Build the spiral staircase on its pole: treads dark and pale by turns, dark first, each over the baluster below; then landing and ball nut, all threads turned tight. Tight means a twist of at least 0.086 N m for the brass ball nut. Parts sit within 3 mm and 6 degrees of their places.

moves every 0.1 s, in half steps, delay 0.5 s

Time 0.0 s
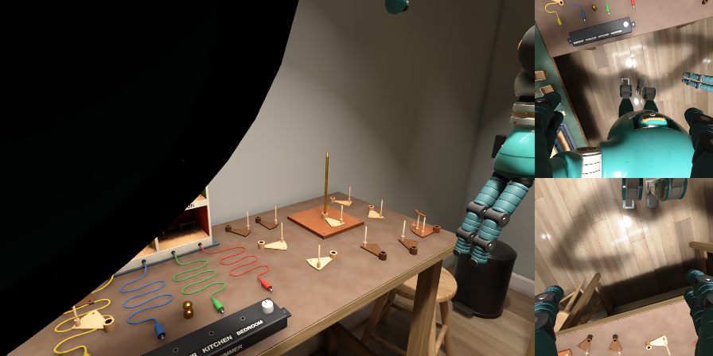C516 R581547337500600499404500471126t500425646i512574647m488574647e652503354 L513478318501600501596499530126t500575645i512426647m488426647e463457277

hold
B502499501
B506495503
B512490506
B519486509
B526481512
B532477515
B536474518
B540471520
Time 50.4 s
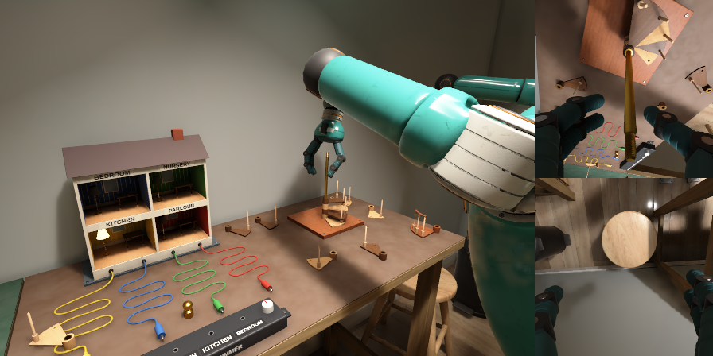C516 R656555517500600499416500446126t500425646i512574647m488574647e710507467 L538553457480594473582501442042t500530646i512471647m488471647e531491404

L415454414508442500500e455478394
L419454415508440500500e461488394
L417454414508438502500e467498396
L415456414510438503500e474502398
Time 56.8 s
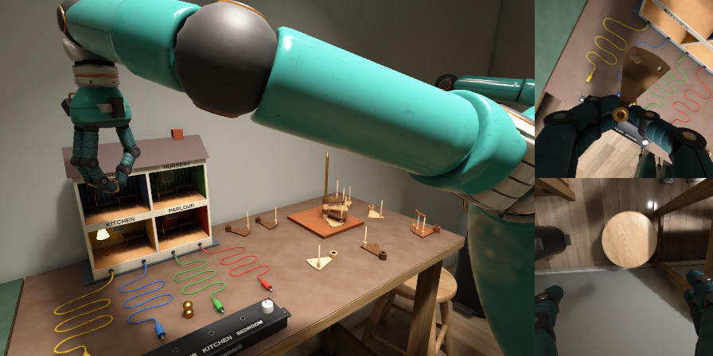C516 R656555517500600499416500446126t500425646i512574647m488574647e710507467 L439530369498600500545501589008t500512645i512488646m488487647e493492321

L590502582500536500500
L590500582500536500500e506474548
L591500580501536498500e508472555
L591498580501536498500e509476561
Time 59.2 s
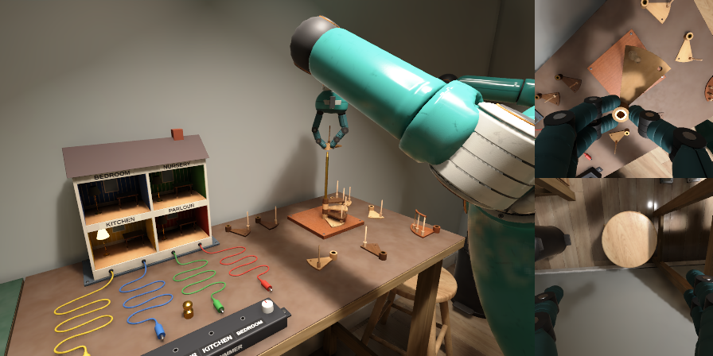C516 R656555517500600499416500446126t500425646i512574647m488574647e710507467 L546535465496600501599504486007t500512645i512488646m488487647e524480393

L500510500495500496500
L500514500t500494498m500506498
L500514500
L498518499
L498520499t500494498i500504499
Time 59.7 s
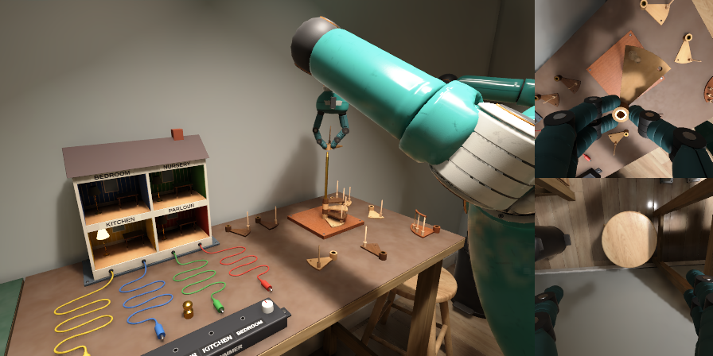C516 R656555517500600499416500446126t500425646i512574647m488574647e710507467 L546535465497600501599503486007t500512645i512488646m488487647e524480394

L500524500i500503499
L500528500498500499500
L500532500490500499500
L501536502483500501500
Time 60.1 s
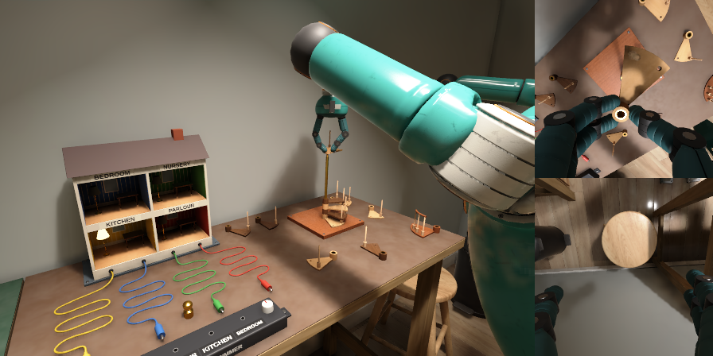C516 R656555517500600499416500446126t500425646i512574647m488574647e710507467 L546538465498600499599502486008t500513646i512488647m488487647e524482395

L501538504478500504500
L501536504476500503500
L501538504476500503500
L501538504478500504500
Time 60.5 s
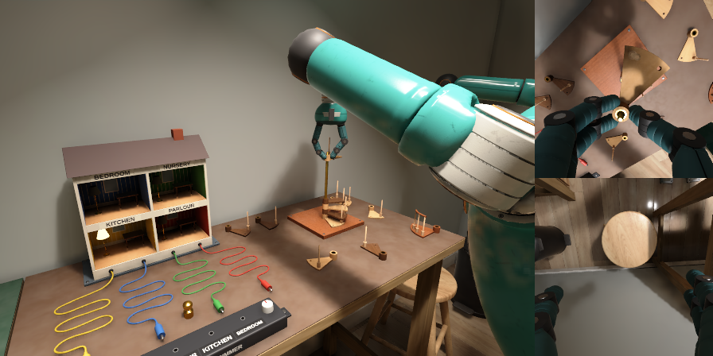C516 R656555517500600499416500446126t500425646i512574647m488574647e710507467 L546544465498600498599501486008t500513646i512488647m488487647e523484395

L501540504479500502500
L501538502479500502500
L500530500487500502500
L500520500
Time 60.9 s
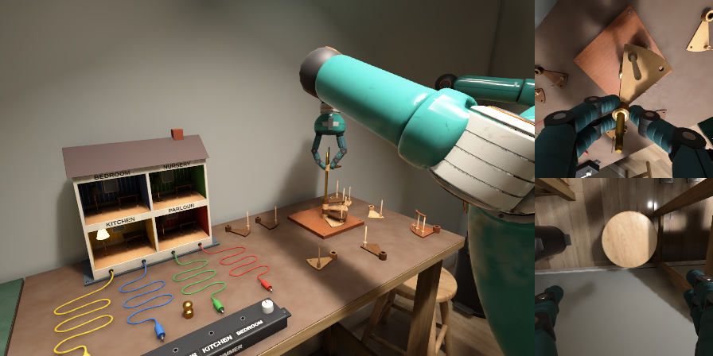C516 R656555517500600499416500446126t500425646i512574647m488574647e710507467 L546552465497598481599500486008t500513646i512488647m488487647e529491403

hold
L500504500
hold
hold
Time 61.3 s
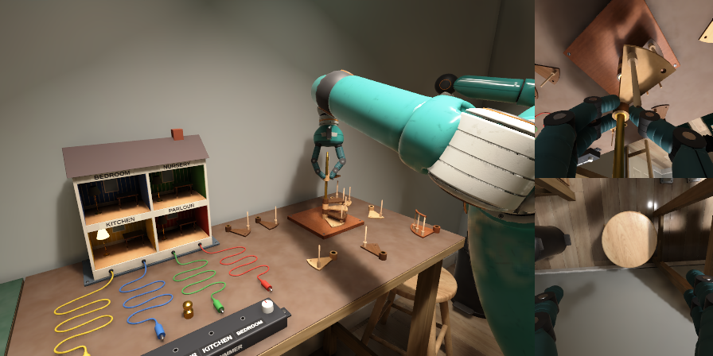C516 R656555517500600499416500446126t500425646i512574647m488574647e710507467 L546560466495594466599500486008t500512646i512488647m488486647e539501411

L500504500500502500500t500491496i500506498m500510496
L500506500500504500500t500486493i500510496m500514494
L500508500500504500500t500485492i500511495m500515493
L501508502t500485493
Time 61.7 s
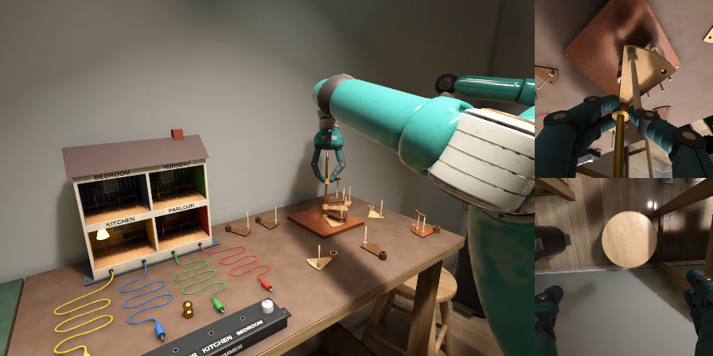C516 R656555517500600499416500446126t500425646i512574647m488574647e710507467 L546561466495594466599500486008t500512646i512488647m488486647e540503412

L501506502500506500500
L502504501500510500500i500511496
L502502501500512500500
L502502501498512499500
L502502501498512499500
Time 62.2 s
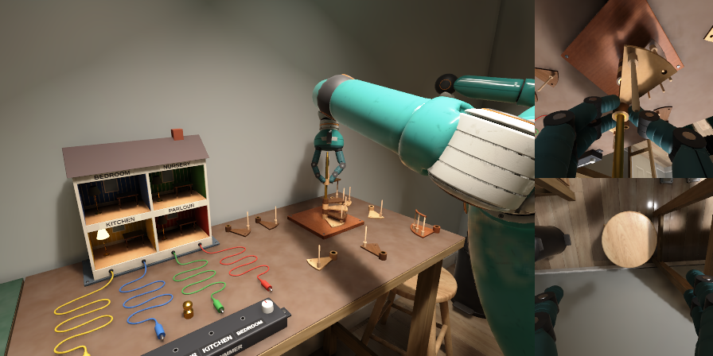C516 R656555517500600499416500446126t500425646i512574647m488574647e710507467 L546562466494594466599500484007t500512645i512488646m488487647e539503412

L502504501500510500500
L499506502
L499508502501500498500
hold
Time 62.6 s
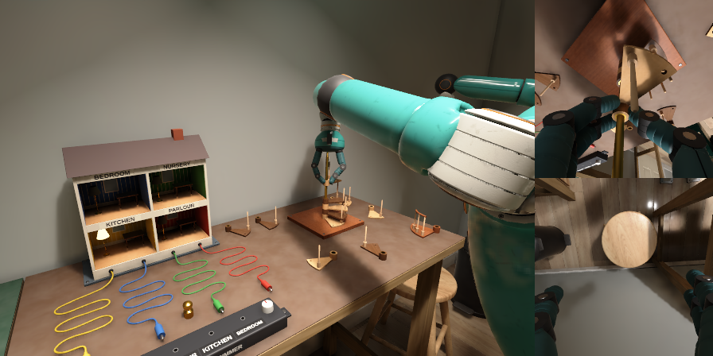C516 R656555517500600499416500446126t500425646i512574647m488574647e710507467 L546563466492594466597501478007t500512645i512488646m488487647e539503412

L499502502500498500500
hold
hold
L499508502500498500500
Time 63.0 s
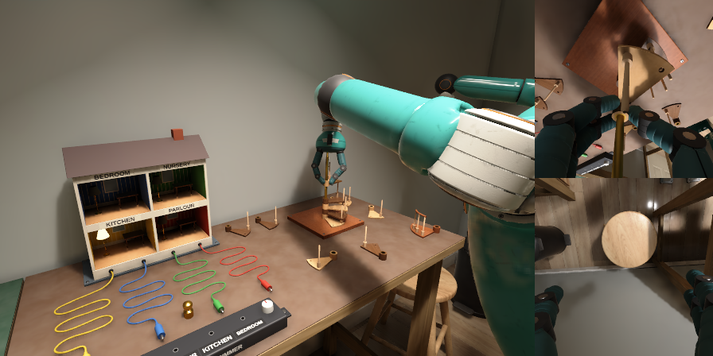C516 R656555517500600499416500446126t500425646i512574647m488574647e710507467 L546563465489594467596501471007t500512645i512488646m488487647e540503412

L499516502500496500500
L499526502500496500500
L499532502500494500500
L499534502500494500500e503516505
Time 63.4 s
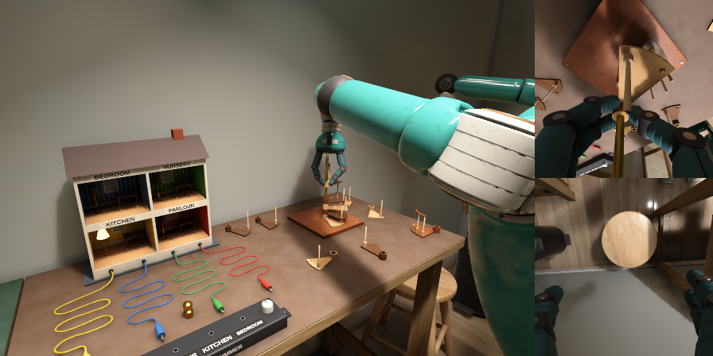C516 R656555517500600499416500446126t500425646i512574647m488574647e710507467 L546564465490594467596500473007t500512645i512488646m488487647e539503412

L499534502500494500500e503514503
L500524500
L500516500
hold
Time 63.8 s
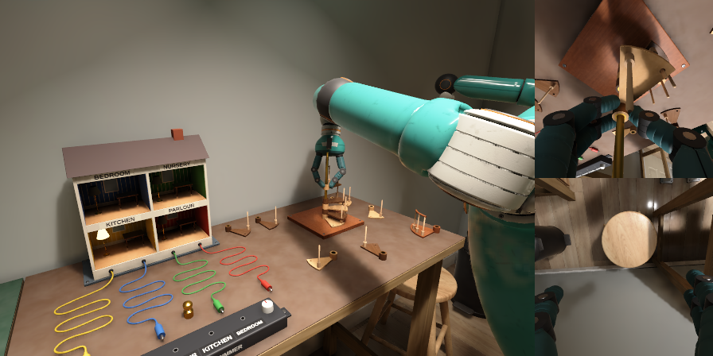C516 R656555517500600499416500446126t500425646i512574647m488574647e710507467 L546567466491594466597500475007t500512645i512488646m488487647e539505412

hold
L500502500t500489495i500508497m500511495
L500500500t500496498i500503499m500504498
Lt500501500i500499500m500499500
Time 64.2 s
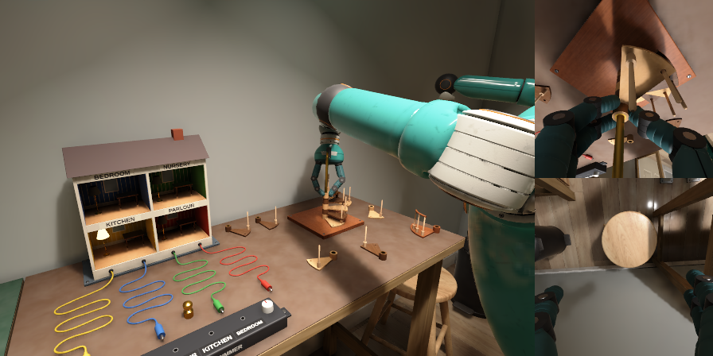C516 R656555517500600499416500446126t500425646i512574647m488574647e710507467 L546573466492594466598500479007t500512645i512488646m488487647e539507412

Lt500502500i500498500m500498500
Lt500503500i500496500m500497500
L500500500t500504500i500495500m500496500
Lt500510500i500489500m500491499
Li500492500m500493499
Li500495500m500495500
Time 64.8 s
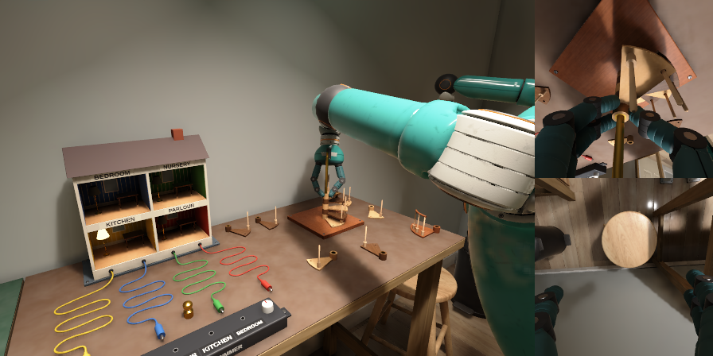C516 R656555517500600499416500446126t500425646i512574647m488574647e710507467 L546574466492594466598500479009t500513645i512487646m488486647e539508412

Lm500499500
L501488504t500507500i500494500m500494500
L502466513m500494500
L504440514
